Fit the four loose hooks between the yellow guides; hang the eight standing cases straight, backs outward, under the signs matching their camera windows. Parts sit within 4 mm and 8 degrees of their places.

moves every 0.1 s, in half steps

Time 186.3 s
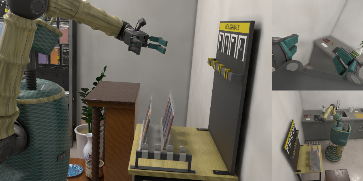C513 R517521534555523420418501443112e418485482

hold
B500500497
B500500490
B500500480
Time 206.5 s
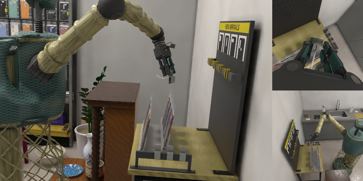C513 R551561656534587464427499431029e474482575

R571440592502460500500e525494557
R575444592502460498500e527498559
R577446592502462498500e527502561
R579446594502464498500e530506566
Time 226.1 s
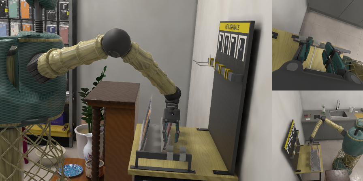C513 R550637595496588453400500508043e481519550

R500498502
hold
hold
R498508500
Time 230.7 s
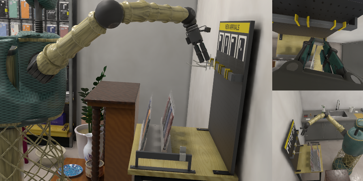C513 R590538631543589487473499404029e473490562

R571454552502478498500e542498564
R573472548502480498500e544504564
R560486539500484498500e537508554
R541498524500492498500e526510537
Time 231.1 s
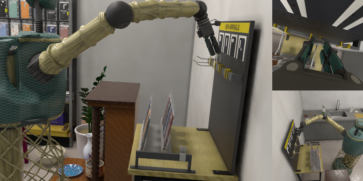C513 R605530641545589495489500401029e482491576

R521500511500496498500
R506500506
hold
hold
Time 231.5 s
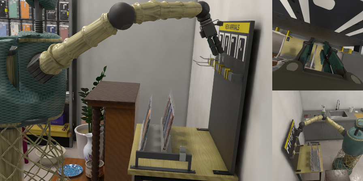C513 R610530644545589497493500400029e484492579

hold
hold
R498510498
R498520498500500498500
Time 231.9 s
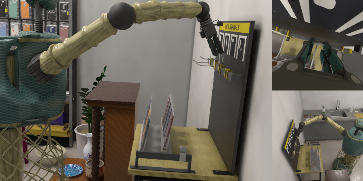C513 R610530644545589497492500400029e484492579

R502522500
R504518500
R508512502
R510506501
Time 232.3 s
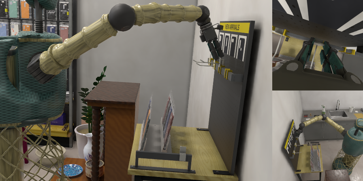C513 R611535643546589497492500400029e485493578

R508508502
R502514502
R498526502
R496534500e503514486
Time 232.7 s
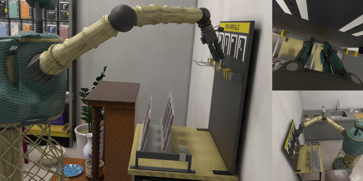C513 R612539643546589496492500400029e486494578

R496532500
R498522500
R496510502
hold
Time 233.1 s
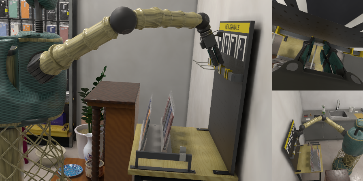C513 R611544643546589497493500400029e486496576

hold
hold
R500500502500500500514
hold
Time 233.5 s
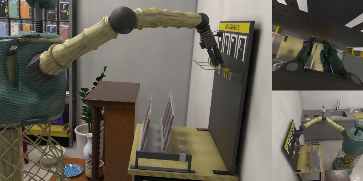C513 R611544643547588496492500400032e486496576

hold
R498500500
R496492500
R492480500
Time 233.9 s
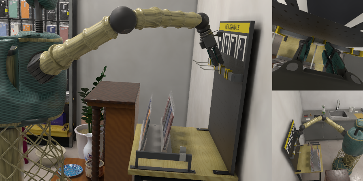C513 R611543643547588496492500400043e486496576

R480470495500502500500
R461466482500508500500
R446480459500514500500e465488454
R437508439500518500500e460498436
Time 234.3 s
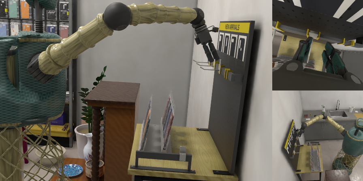C513 R604538639546588494487500401043e480493570

R440536429500524500500e458504432
R444552431500528502500e463508440
R444562437500530502500e469512448
R447564441498534502500e476514455
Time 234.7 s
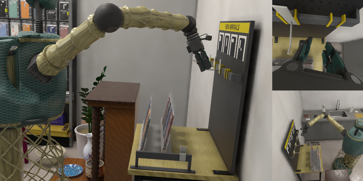C513 R589550622544588483464500407043e472494556

R453564444498538500500
R459564452498538500500
R466564460500536502500
R468562466500536502500e499512490
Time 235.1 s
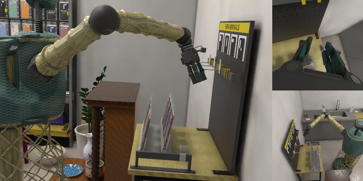C513 R582563612539588473442500418043e468497550

R470562468498538500500e506512496
R474562469498538500500e508510502
R475562473500536502500e510510503
R477564475500536500500e512514503
